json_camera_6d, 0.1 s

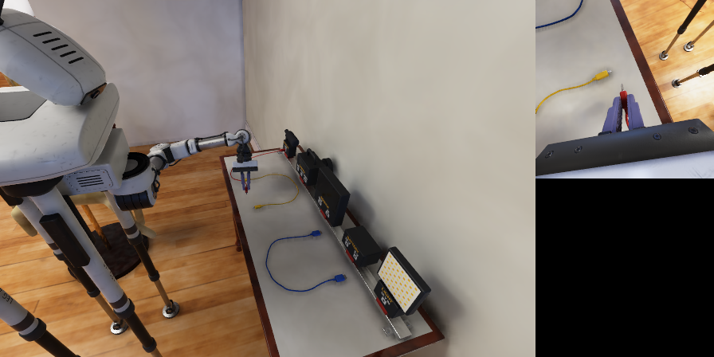R -97 39 1156, 4 99 15, -99 6 -11, 11. Base. Camera 805, 2 -79 -62
{"arm": {"position": [-0.097, 0.039, 1.156], "rotation": [0.117, 0.140, -0.983, -0.992, 0.061, -0.110], "gripper": 0.011}, "base": [0.000, 0.000, 0.000]}

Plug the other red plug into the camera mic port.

{"arm": {"position": [-0.059, 0.014, 1.155], "rotation": [0.344, 0.109, -0.932, -0.922, 0.228, -0.314], "gripper": 0.000}, "base": [0.000, 0.000, 0.000]}
